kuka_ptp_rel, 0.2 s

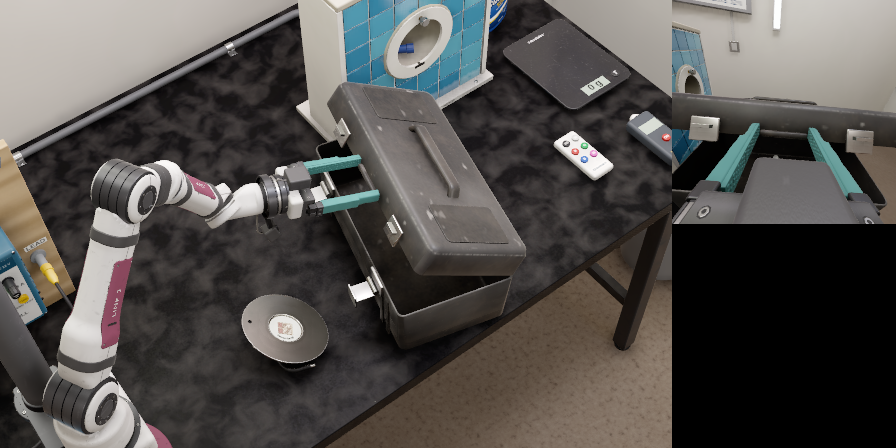R joints -27 35 115 -147 67 138, 553 105 1004, 95 -25 -20, -25 -97 0, 69. Camera -39 -777 2301, 31 51 -80, 81 -58 -6

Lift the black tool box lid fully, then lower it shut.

PTP_REL {A1 2.96, A2 -1.92, A3 -6.92, A4 4.23, A5 -7.91, A6 -4.71}
GRIP(58.0)
